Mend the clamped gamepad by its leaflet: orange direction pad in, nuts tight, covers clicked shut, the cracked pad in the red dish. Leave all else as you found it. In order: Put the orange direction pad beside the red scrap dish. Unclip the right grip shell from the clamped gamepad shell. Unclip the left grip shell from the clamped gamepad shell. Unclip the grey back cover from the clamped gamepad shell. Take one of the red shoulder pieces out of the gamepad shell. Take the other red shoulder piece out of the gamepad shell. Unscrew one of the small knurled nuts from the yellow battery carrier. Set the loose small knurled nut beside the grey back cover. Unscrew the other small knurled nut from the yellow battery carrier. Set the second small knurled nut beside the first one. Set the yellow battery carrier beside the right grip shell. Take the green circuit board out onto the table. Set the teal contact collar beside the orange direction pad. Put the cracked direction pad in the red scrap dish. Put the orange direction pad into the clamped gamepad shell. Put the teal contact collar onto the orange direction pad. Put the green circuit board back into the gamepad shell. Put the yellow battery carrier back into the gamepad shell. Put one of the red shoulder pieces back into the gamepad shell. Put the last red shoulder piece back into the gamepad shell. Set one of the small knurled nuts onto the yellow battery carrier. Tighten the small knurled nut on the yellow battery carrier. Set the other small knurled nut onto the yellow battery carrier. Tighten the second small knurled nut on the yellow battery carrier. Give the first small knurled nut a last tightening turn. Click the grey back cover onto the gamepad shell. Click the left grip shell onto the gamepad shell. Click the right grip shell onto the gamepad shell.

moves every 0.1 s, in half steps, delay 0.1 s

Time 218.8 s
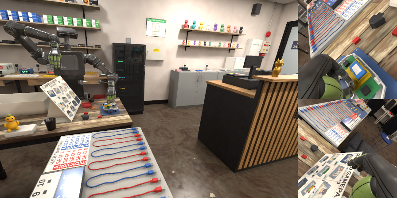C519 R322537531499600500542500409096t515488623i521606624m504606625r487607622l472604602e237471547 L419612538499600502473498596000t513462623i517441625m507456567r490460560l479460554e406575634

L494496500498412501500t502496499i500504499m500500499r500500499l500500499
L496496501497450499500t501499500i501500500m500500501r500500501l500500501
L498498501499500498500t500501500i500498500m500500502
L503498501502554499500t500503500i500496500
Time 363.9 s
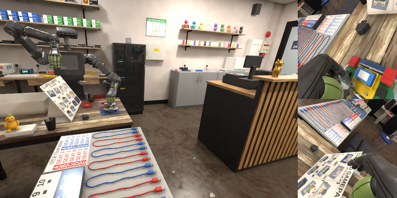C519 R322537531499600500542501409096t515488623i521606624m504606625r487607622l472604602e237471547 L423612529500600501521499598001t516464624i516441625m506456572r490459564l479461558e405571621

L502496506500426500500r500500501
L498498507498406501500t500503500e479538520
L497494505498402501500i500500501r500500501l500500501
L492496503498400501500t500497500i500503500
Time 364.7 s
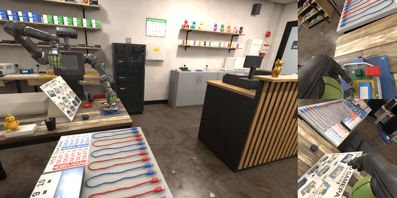C519 R322537531499600500542501409096t515488623i521606624m504606625r487607622l472604602e237471547 L422612530499600501423499563003t514466624i516440625m506456573r490459564l479461558e396581620

L499498498503572501500t501489496i502512496m500500497r500500497l500500497
L502498499500596500500t501495498i501507497
L500498500500602500500t500496499i501506498m500500497r500500497
L499498498500600500500t500493498i501508497m500500497r500500497l501499498
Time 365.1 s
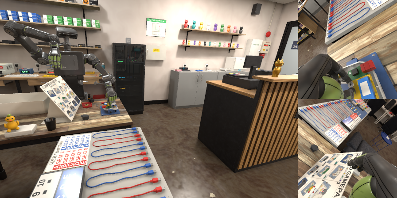C519 R322537531499600500542500409096t515488623i521606624m504606625r487607622l472604602e237471547 L422612530499600502454498589002t515466623i516441625m506457571r490460563l479461557e401578624

L499498498501598502500t500491497i502510496m500500497l501499498
L497496499500574500500t500496499i501505499m500500499r500500499l500500499
L497496499498534501500t501501500i500499500m500500502r500500502l500501501
L498496501t500504500i499497500r500500502
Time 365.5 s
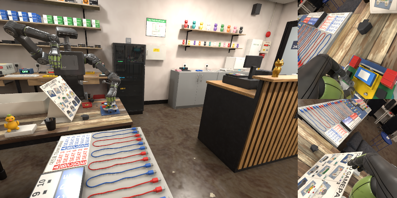C519 R322537531499600500542501409096t515488623i521606624m504606625r487607622l472604602e237471547 L423612529500600501519499598000t516464623i516442624m506456568r490460560l479460554e405571621

L499496503i499497500
hold
hold
Lt500502501i500497501m500500501r500500502l500500502
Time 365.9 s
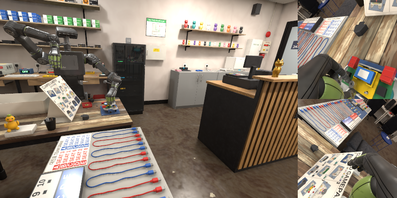C519 R322537531499600500542500409096t515488623i521606624m504606625r487607622l472604602e237471547 L423612529500600501523499597006t516468623i516439625m506456571r491460562l479461556e405571621

L498498501500478500500m500500502
L499498504500440500500t500502501i500497501m500500502e489528523
L501496508500410500500i499497500m500500502r500500502l500500502
L498496507500400500500
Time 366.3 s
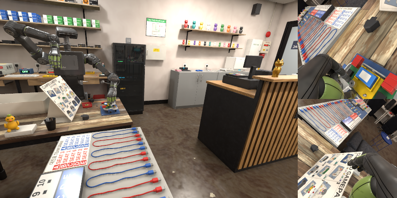C519 R322537531499600500542501409096t515488623i521606624m504606625r487607622l472604602e237471547 L423612530499600502494498600009t515470624i516437625m506456573r491460564l479461558e404573623

L495496504499398498500t500498500i500503500
L489498499499398498500t501493498i501508498m500500499r499500500l500500499
L489496498499416498500t501488497i502512497m500500497r500500497l501500497
L491496499500458500500t501486496i502514495r500500497
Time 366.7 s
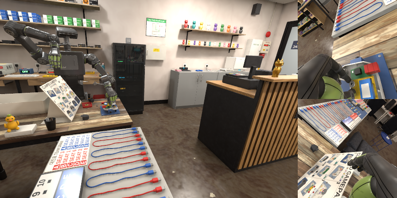C519 R322537531499600500542500409096t515488623i521606624m504606625r487607622l472604602e237471547 L422612530499600501428498570004t515467623i516441624m506456573r490460565l479461559e398580622

L496496499500508500500m500500497r500500497l501499497
L497496497500560500500t503489497m500500497r500500497l501499498
L497498497502590499500i502511496m500500497l500500498
L497498499500600500500t503489496i502512496m500500497r500500497l500500498
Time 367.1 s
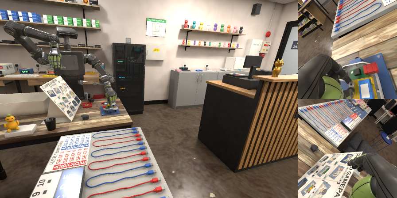C519 R322537531499600500542500409096t515488623i521606624m504606625r487607622l472604602e237471547 L422612530499600502442498581000t515464623i516442624m507456569r490460561l479460555e398580622

L497498497501600502500t502489496m500500497l500500498
L497498497501598502500m500500497r500499497l500499498
L497496499500584500500t501493498i501508497m500500499r500500499l500500499
L498496501498548501500t500498500i500501500m500500501r500500501l500500501
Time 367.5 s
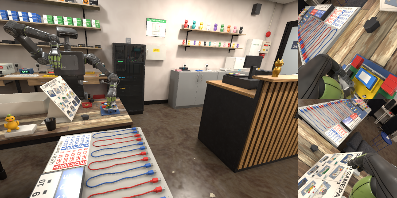C519 R322537531499600500542500409096t515488623i521606624m504606625r487607622l472604602e237471547 L423612529500600502510498599000t516464623i516443624m507456566r491459558l479460553e404573623

L499498503500502500500t500501500i500498500m500500502
L499498504500452500500t500502500i500497500e489526518
L502498506500418500500
L500498506499402498500
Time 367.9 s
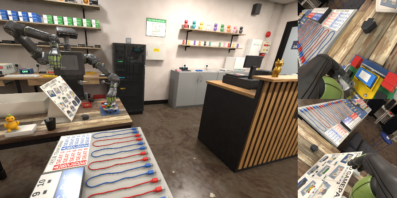C519 R322537531499600500542500409096t515488623i521606624m504606625r487607622l472604602e237471547 L423612529499600502499498600004t515466623i516440624m507456567r491460559l479460554e404573622

L496494506499398498500t499501501i499498501m499501507r499500507l500501506e467536496
L491496503497398499500t500495499i500503499m499501505r499500506l500501505
L489496499497406499500t501492498i501507498m500500501r500499501l500500501
L493496498500444500500t501487496i502512496m500500497r500500497l501499497
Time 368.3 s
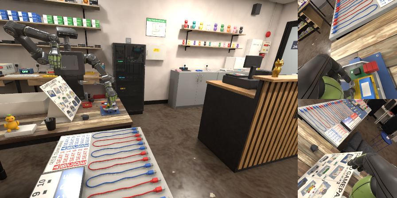C519 R322537531499600500542500409096t515488623i521606624m504606625r487607622l472604602e237471547 L422612530499600501432499573002t515465623i516440624m506457572r490460565l478461558e398581622

L495496497502492499500t502488496i502511496r500500497
L497496497502546499500t503488496m500500497r500500497l501499498
L497496497500584500500m500500497l500499498
L497498497500600500500t503491498i501508498m500500497r500499497l500500498
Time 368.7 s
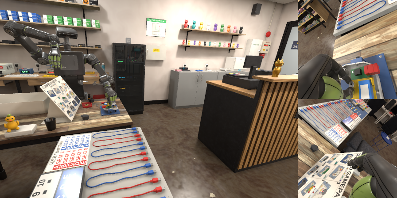C519 R322537531499600500542501409096t515488623i521606624m504606625r487607622l472604602e237471547 L422612530499600502437498578000t514464623i516442624m506457569r490460561l479460555e396582621

L497498497500602500500t503493498i501506498m500500497r500499497l500500498
L497496497501598502500t503491498i501508498m500500497l500499498
L497498499501592502500t502492497l500500499
L497498499498560501500t500497499i500503499m500500501r500500501
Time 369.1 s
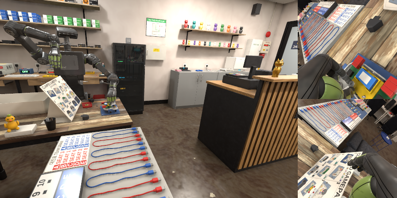C519 R322537531499600500542500409096t515488623i521606624m504606625r487607622l472604602e237471547 L423612529500600502506498600000t515464623i516442624m506457565r490459558l478459552e403574623

L498498501498518501500t499501500i500499500l500501501
L499496503500466500500t499503500i500497500
L502498506500424500500i500497500m500500501e486534526
L501498508499404498500t500501500
